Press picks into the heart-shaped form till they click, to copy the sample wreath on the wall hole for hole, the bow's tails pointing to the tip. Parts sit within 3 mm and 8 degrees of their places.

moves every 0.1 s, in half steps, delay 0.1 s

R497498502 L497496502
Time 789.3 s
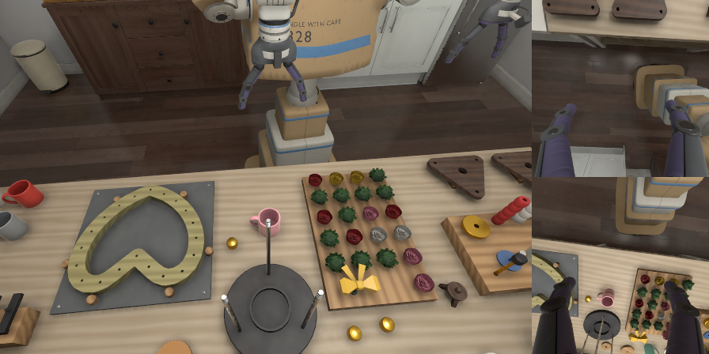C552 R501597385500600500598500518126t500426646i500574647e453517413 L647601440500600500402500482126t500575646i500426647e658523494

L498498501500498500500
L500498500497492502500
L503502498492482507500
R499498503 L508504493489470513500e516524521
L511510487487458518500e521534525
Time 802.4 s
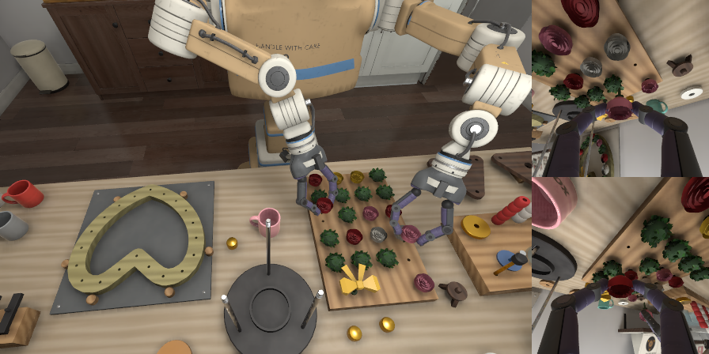C552 R528632334536583457576500565030t500476645i500523646e456552383 L571631317471583452585499447030t500522645i500476646e618573397

R431478447 L405482551500506500500
R442482454 L418484546501506502500t500473488i500540480
R465488474 L449490528t500478491i500534485
Lt500484495i500525491
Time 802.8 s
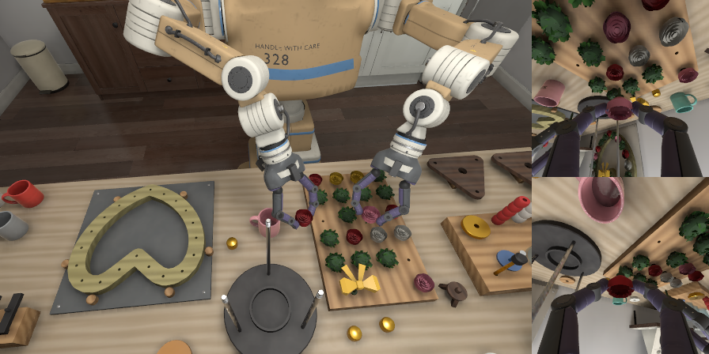C552 R515628323536583458576500565030t500476645i500523646e446552383 L552628326469583454583499444030t500522645i500476646e613572395

L499496503500500500500t500487496i500522493
hold
Lt500485495
hold
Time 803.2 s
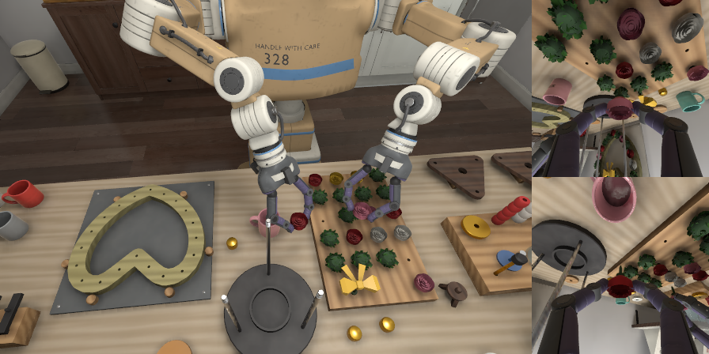C552 R513627322536583457576500565030t500476645i500523646e445552383 L549627328469583454582500443031t500523646i500476646e611571395

B500498500
B501491500
B501481500
B501471500
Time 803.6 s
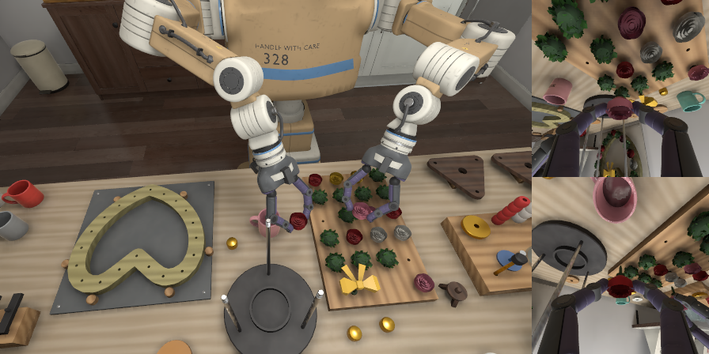C552 R512627322536583457576500565030t500476645i500523646e441552382 L547627327468583454582500443031t500523646i500476646e607572394

B502462500
B503454500
B503445500
B503440500
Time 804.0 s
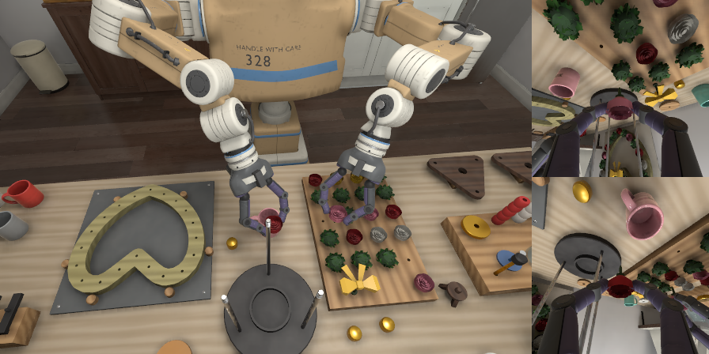C552 R495627319536583457576500565030t500476645i500523646e423552380 L530627325469583454582500443031t500523646i500476646e589571392

B503433501
B504431501
B504428500
L499498503 B504427500
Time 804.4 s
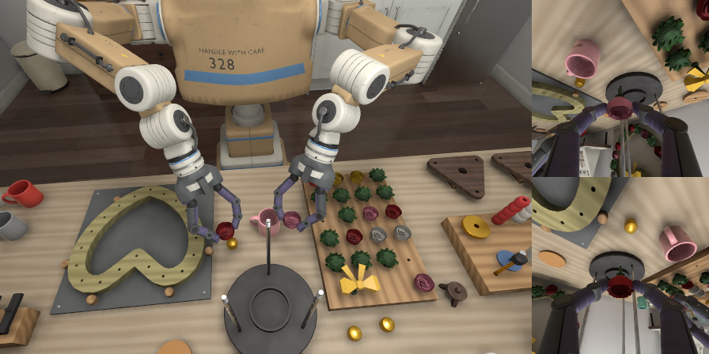C552 R471627316536583457576500565030t500476645i500523646e403552377 L507627322469583454582500443031t500523646i500476646e569571389

B503428500
R499496503 B503429500
B503435500
B503441500
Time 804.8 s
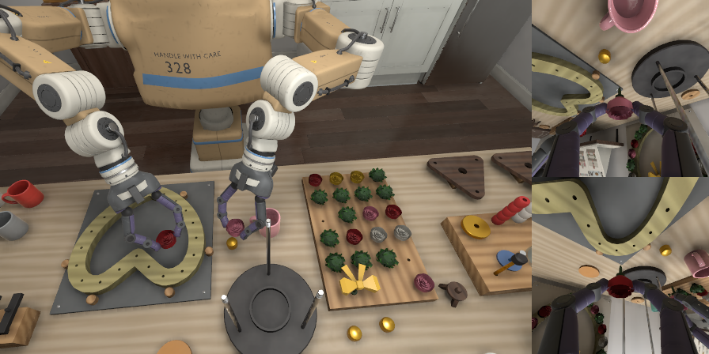C552 R441627311536583458576500565030t500476645i500523646e373552373 L477627317469583454582500443031t500523646i500476646e539572385

B503448500
B503454500
B502463500
B501473500
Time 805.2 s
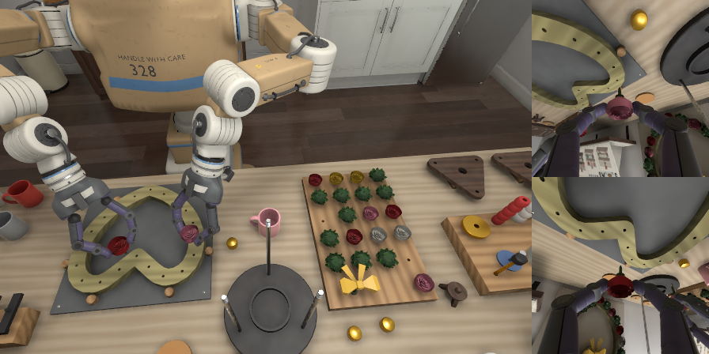C552 R420627308536583458576500565030t500476645i500523646e351552369 L455627314469583454582500443031t500523646i500476646e517572381

B501484500
hold
hold
hold
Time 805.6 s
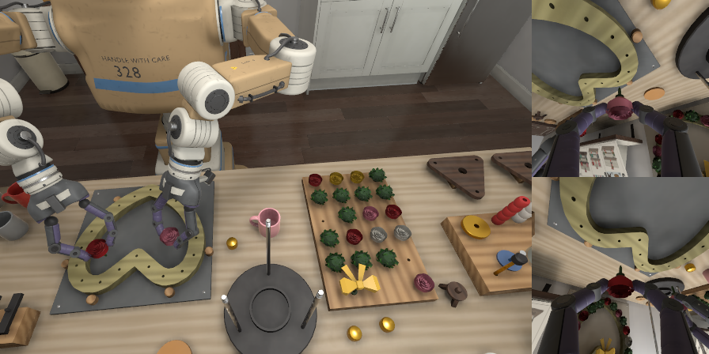C552 R412627307536583458576500565030t500476645i500523646e344552368 L447627313469583454582500443031t500523646i500476646e510572380

hold
hold
hold
hold
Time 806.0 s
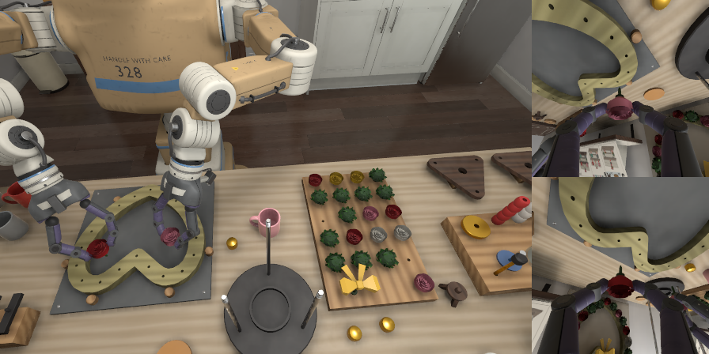C552 R412627307536583457576500565030t500476645i500523646e344552368 L448627313469583454582500443031t500523646i500476646e510572380

hold
hold
R497500499 L497500499
R478512485 L479510479
R457526469 L461524460
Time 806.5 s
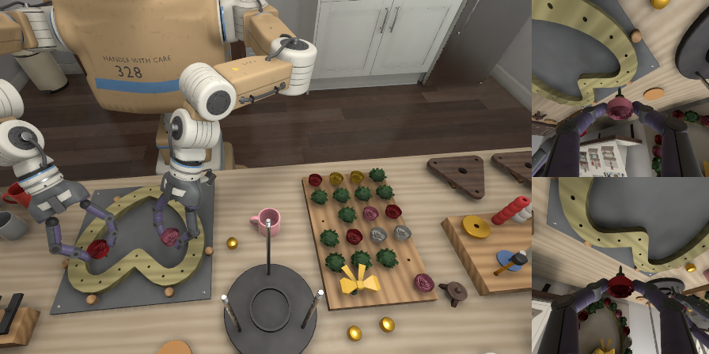C552 R412628306536583458576500565030t500476645i500523646e344552368 L447628312469583454582500443031t500523646i500476646e509572380

R450542464 L453540453t500484494i500524491
R459552472 L459552459t500480493i500529489
R478552485 L476554477498500501500t500477491i500533486
R494544497 L492546493t500474489i500537483
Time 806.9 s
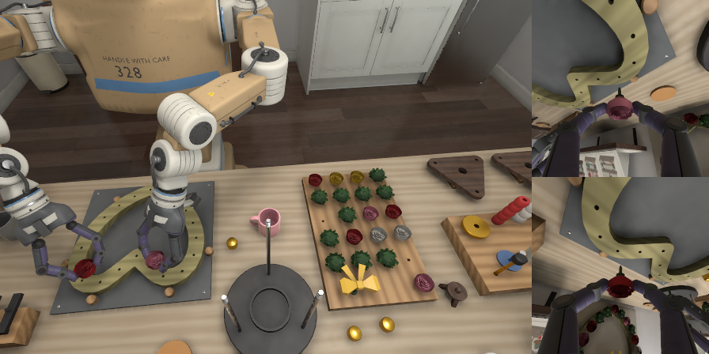C552 R403637299536583458576500565030t500476645i500523646e340558366 L439637303469584455582500443030t500523646i500476646e496575377

R502524503 L502528503t500472487i500540480
Lt500477490i500533485
Lt500484494i500525491
Lt500486495i500522493
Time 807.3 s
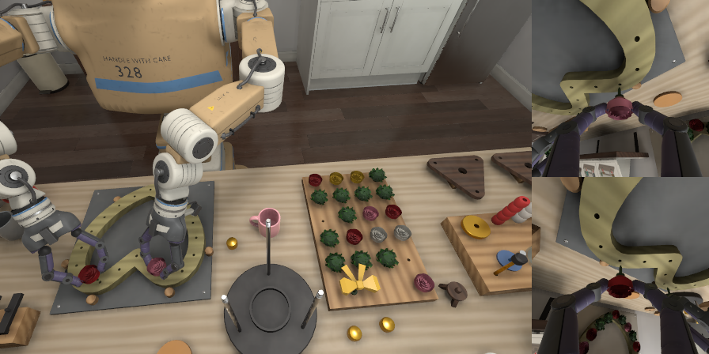C552 R403642299536583458576500565030t500476645i500523646e340562365 L438642302468583454582500443030t500522645i500476646e495579377

hold
hold
L502498503
hold
L502498503
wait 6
R498506501 L500502500
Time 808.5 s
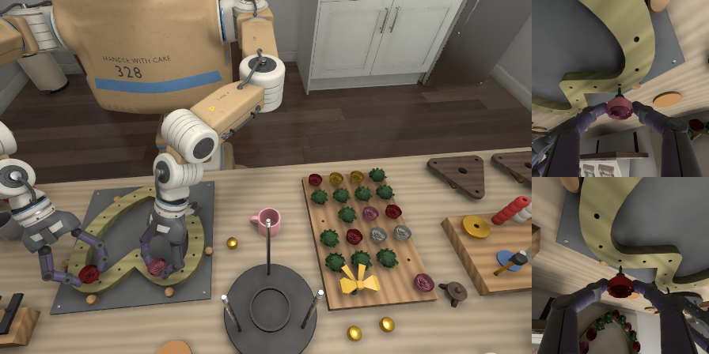C552 R403642299536583458576500565030t500476645i500523646e340562365 L439642302468583454582500443031t500523646i500475646e495579377

R497512502 L497504499
R497510502 L497506499
R499502503 L498504501
R501508502 L500510504
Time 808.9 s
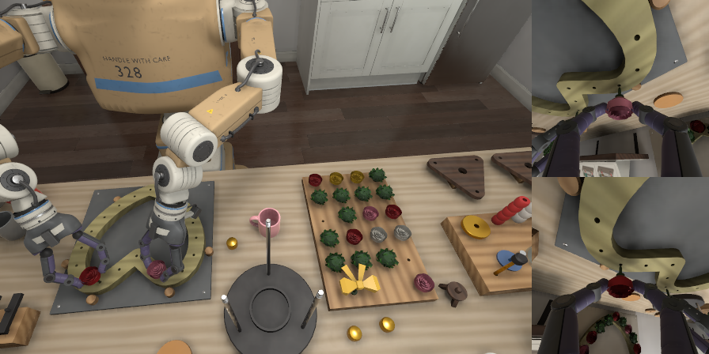C552 R402644299536583458576500565030t500476645i500523646e340564365 L438644301468583454582500443031t500523646i500475646e494580377

R501514502 L501514506
R499510503 L502512503
R499502503
L500498504
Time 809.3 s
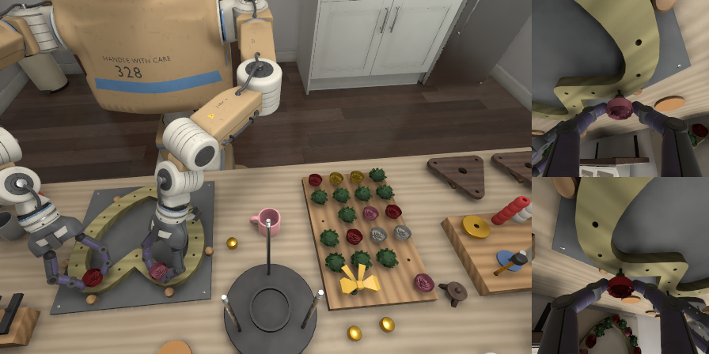C552 R402647299536583458576500565030t500476645i500523646e340565365 L438647301468583454582500443031t500523646i500475646e494581377

hold
hold
R501504502 L503504505
R502512503 L504512507
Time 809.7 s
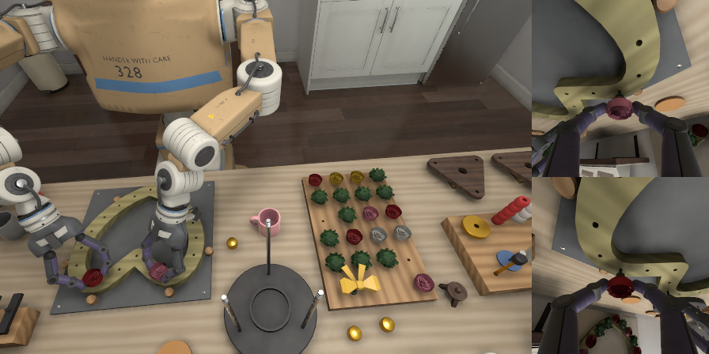C552 R402647299536583458576500565030t500476645i500523646e340566364 L438647302468583454582500443031t500523646i500475646e494582377

R502518503 L503518505
R499518503 L502518503
R499516503 L500516504
R499522503 L501520506t500482494i500526490
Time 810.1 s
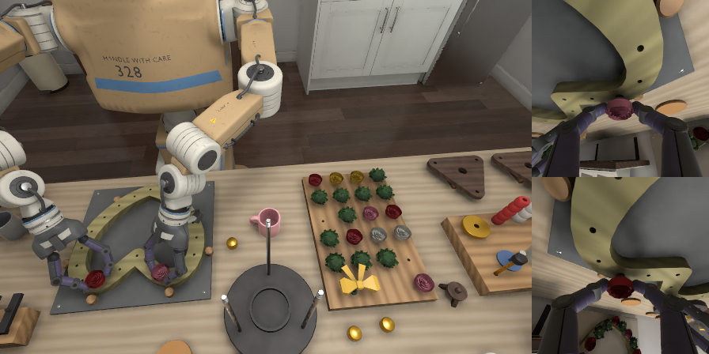C552 R403649299537582457576500565030t500476645i500523646e340567364 L438649302468583454582500443031t500523646i500476646e494583377

R499524503 L502522503t500479492i500530488
L502522503t500476490i500534485
R499522503 L503520505t500473488i500538482
Lt500470486i500541478
